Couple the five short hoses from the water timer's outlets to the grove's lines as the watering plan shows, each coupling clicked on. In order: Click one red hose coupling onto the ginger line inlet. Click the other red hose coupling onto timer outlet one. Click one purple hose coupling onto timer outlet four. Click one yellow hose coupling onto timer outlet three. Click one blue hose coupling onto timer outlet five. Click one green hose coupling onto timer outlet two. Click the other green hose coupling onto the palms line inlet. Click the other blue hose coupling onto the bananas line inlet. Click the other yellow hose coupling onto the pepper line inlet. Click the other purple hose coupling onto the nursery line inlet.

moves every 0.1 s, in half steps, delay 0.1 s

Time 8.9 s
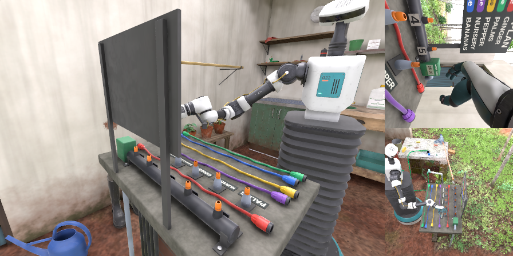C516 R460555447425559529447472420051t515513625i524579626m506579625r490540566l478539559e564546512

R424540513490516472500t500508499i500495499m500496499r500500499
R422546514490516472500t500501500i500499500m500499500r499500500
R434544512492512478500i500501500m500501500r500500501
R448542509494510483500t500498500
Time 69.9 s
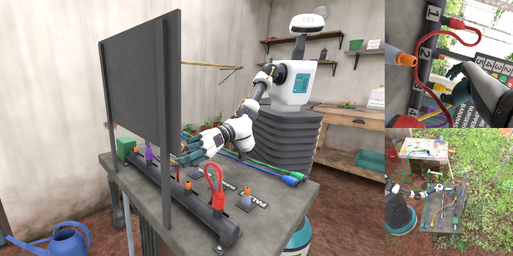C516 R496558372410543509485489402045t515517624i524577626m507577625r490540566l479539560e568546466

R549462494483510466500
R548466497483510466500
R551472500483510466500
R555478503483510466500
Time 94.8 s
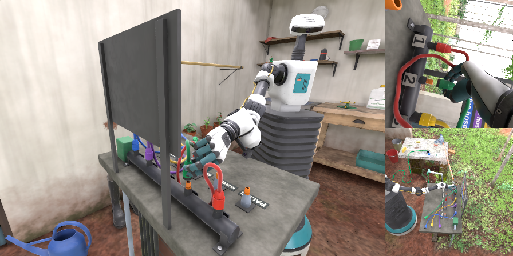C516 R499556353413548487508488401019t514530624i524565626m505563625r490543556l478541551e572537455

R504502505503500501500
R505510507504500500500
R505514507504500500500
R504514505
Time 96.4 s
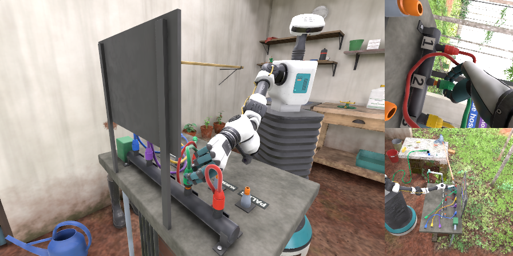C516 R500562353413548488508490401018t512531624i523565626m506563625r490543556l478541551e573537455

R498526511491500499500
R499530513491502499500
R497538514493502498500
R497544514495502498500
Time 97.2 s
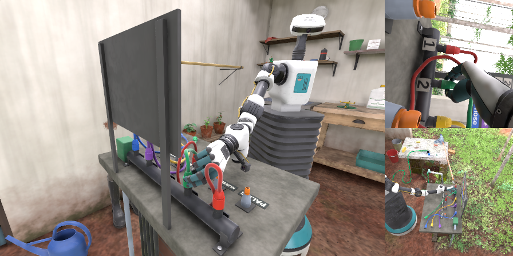C516 R500565354413545481509476403018t509534623i523566626m505567626r490543556l478541551e570539458

hold
R499526509512502498500
R500512506516502498500
R501498504516502498500
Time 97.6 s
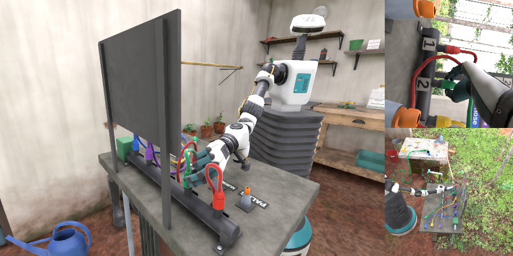C516 R500565354413546482508477403018t509534623i523566626m505567626r490543556l478541551e570540458

R503488501515502499500
R503488503
R504490505506500500500
Rt506529488i498480493m499484493
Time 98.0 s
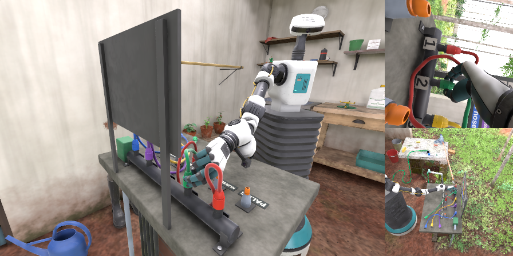C516 R500564354413548486508485401018t512532624i524566626m506565625r490543556l478541551e572539457

Rt505527489i498481494m499484494
Rt506531487i497479493m499483493
R504494505t505528489i496481494m499485494
R504498505t503514495i498491497m500494497r500499502l500499501
R505500507t502497499i499502498m500503499r500498505l501498505
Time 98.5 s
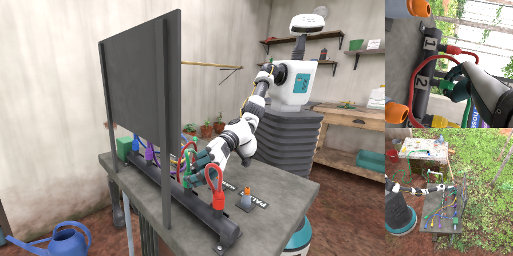C516 R500564354413548486508486401019t513531624i524566626m506564626r490543556l478541551e572539457

Rt502491500i499506499m501507500r500498509l501498508
Rt503490500i499505499m501507500
Rt501493501i500504500
Ri500501500m500502500r500500502
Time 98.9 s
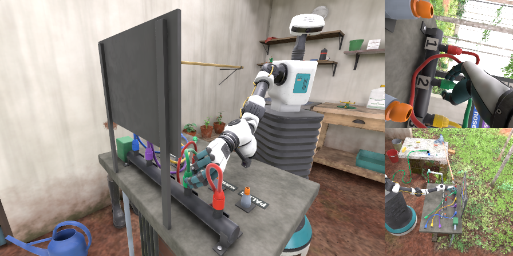C516 R500565354413548486508486401034t515523624i523571625m507572625r490540565l479539559e572539457

R501494504t500500501m500499500
Rt500501500i500499500
R501494504
hold
R510490505t500496500i500504500m500504500
R529484508498500501500
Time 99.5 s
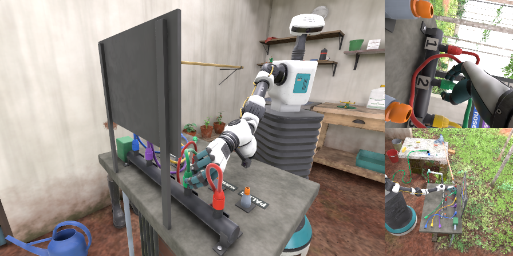C516 R500565354413548486508486401034t515522624i524572625m507572625r490540566l479539559e572539457

R551472515498502501500t500495500i500505500m500505500
R569458524499506498500
R575446534498512494500
R566442550498522488500
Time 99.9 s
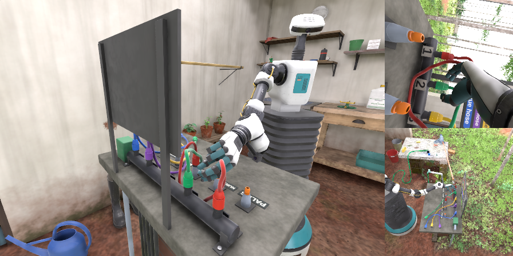C516 R510559357414549488505485401045t515517624i524577625m507577625r490540566l479539559e573546462

R549446563496530484500
R540456568496536482500
R536472568497536482500
R535482564497536482500
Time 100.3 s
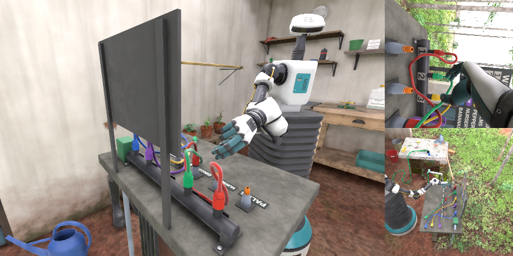C516 R521550370419558503483482403046t515517624i524577625m507577625r490540566l479539559e575551466

R535490564497536482500
R534498562496536482500
R535506564495538481500
R533512565497538480500
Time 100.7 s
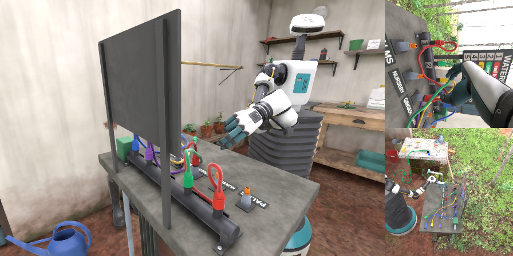C516 R528550383430568520459483410046t515517624i524577625m507577625r490540566l479539559e578553467

R533516567497536482500
R534524568496536482500
R535538570496536482500
R535554572498534484500
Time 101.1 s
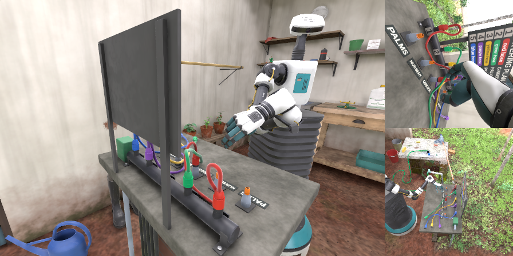C516 R535555397446578533436488424046t515517624i524577625m507577625r490540566l479539559e580556469

R533556565500526487500
R520532537499514492500
hold
R501496502500502500500
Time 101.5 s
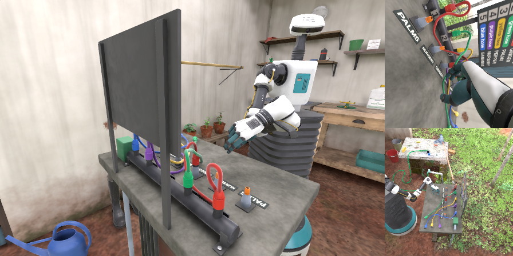C516 R540565408458582539425492434046t515517624i524577625m507577625r490540566l479539559e580561476

hold
hold
B501501495
B504503485
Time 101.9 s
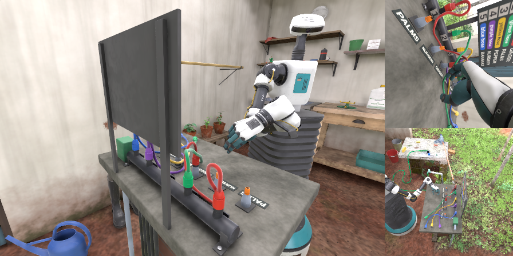C516 R540564408458582539425492435046t515517624i524577625m507577625r490540566l479539559e580561476

B507505473
B510508461
B512510450
B515512440
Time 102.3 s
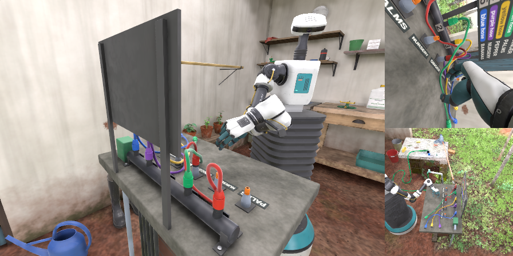C516 R532564416462582543419492442046t515517624i524577625m507577625r490540566l479539559e579561479

B517513432
B518514426
R502498499 B519514423
B520515422
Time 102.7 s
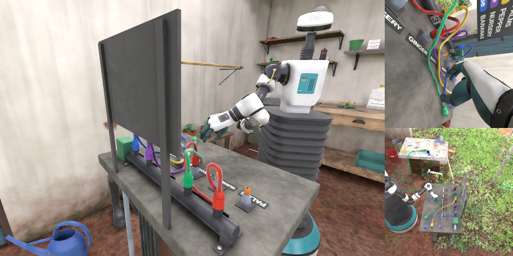C516 R519564436471582550409492460046t515517624i524577625m507577625r490540566l479539559e577561488

B520515422
B519514425
B517513430
B516512437
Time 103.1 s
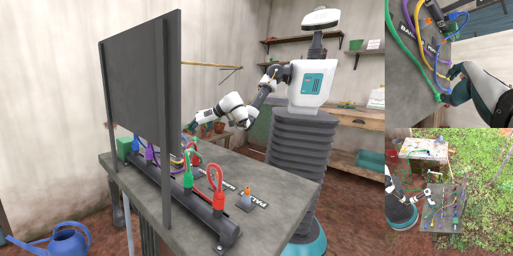C516 R508564460483582555402492481046t515517624i524577625m507577625r490540566l479539559e577561498

B514511445
B511509456
B508506467
B505504480
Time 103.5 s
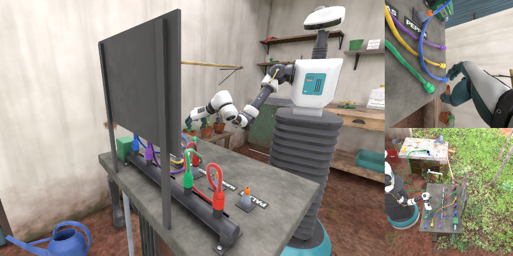C516 R504565478492582557400492496046t515517624i524577625m507577625r490540566l479539559e578561506

B502502492
hold
hold
hold
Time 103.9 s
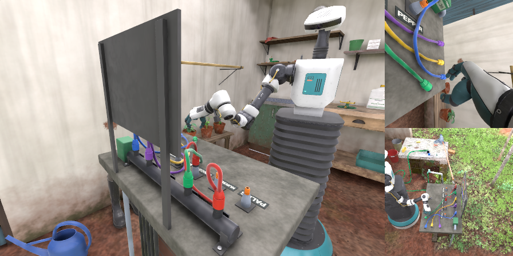C516 R504565481493582557400492499046t515517624i524577625m507577625r490540566l479539559e578561507

R503502501
R501530508500502500500
R499554515
R501544515
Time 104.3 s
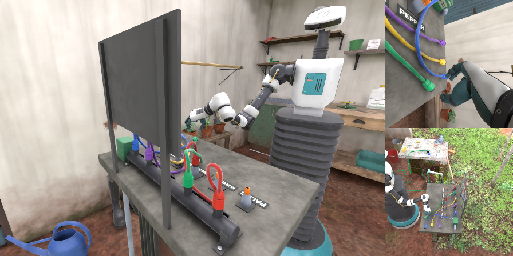C516 R504569482494582557400493499046t515517624i524577625m507577625r490540566l479539559e579562508

R503514507500500500500
R503498501
hold
R502496499
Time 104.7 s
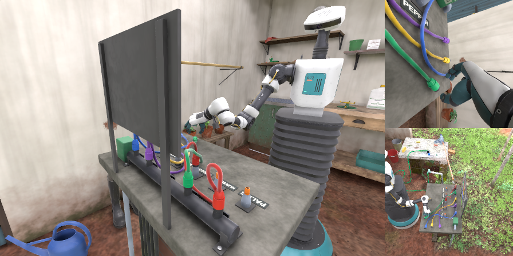C516 R504573483494582557400493499046t515517624i524577625m507577625r490540566l479539559e580563511

R502508495502500499500t500506500i500498500m499498500
R503532486504500500500t501516497i499493499m499493498r500500498l500500499
R504548483504500500500t500505499i500498500m500498499r500500499l500500501
R505550490t500496500i500499500m500499500r500500501l500500501
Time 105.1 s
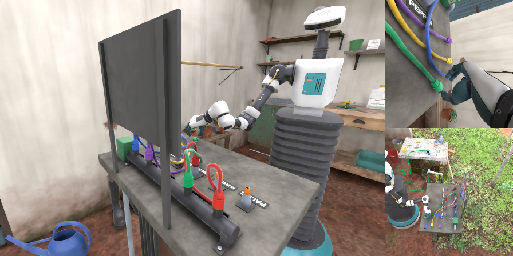C516 R504578481494581559400493499031t516527623i523573625m506573624r490540565l479539559e582564509

R503536497t500497501r500500501
R504516500500500500500t501512498i500494499m500494499r500500499l500500498
Rt500503501i500496501m500496501r499500500l500500499
R506496500t499501501i500497501m500497501r500500501
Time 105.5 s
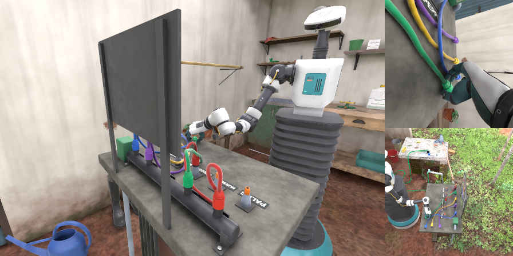C516 R504584480494580559400493499027t516529623i523571625m506571624r490540565l479539559e584565508

Rt499495501i500497500m500502501r500500501l500500501
Ri500494500
Rt500498500
Ri501494500
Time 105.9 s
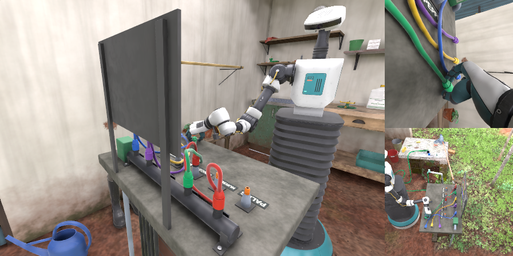C516 R504584480494580559400493499030t515525624i523568626m506572625r490540566l478539559e585565508

Ri501493499
Ri500492499
Ri500493499
Rt501506499i499496499m500497499
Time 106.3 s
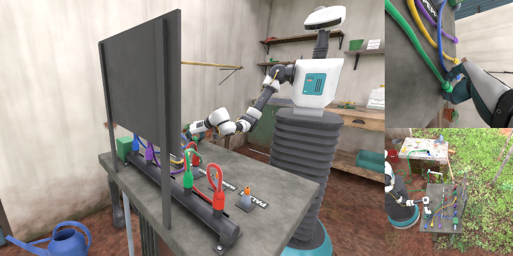C516 R504584480494580559400493499028t515524624i524563626m506572625r490540566l478539560e585565508

Rt502521495i499491497m500490497r500500498l501500498
Rt503533488i498485494m500485494r500500497
R503494501t504534486i497481492m499486494r500500497l501500497
R502474499t505533486i496478491m499486495r500500497
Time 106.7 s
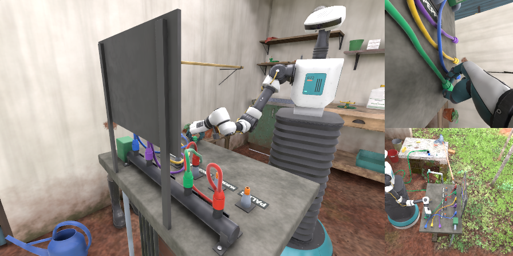C516 R504584480494580559400493499019t514530623i524563626m506566624r490540564l479539558e585565508

R502448493t505531487r500500497l501500498
R503426473t504524491i497482493m500489496r500500497l500500498
R504422460t504521493i498483494m500491497r500500497l500500498
R503446469l500500498
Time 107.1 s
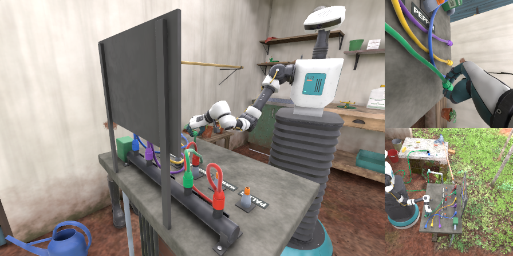C516 R504573477494580559400493499019t514530624i524562626m505566624r490540561l479539555e583563505

R502478489r500501497l500501498
hold
hold
R503496501t504523492r500501499l500501499
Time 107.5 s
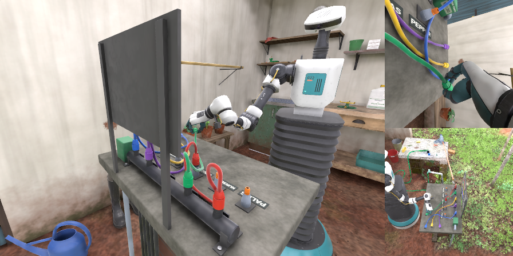C516 R504569474494580559400493499019t514530624i525561626m506565624r490541558l479540552e582561499

hold
R500496500
R501498502t505522492m500491496r499501499l500501499
hold
hold
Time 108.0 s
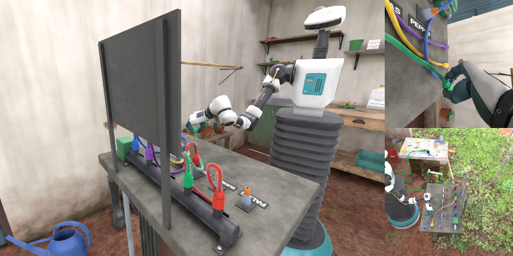C516 R504569474494580559400493499019t514530624i525561626m506565624r490542557l478541551e581561499

hold
R512476468487498499500
R523458436471496496500
R527448417462494495500t504524491i496483493m500491496r500501500
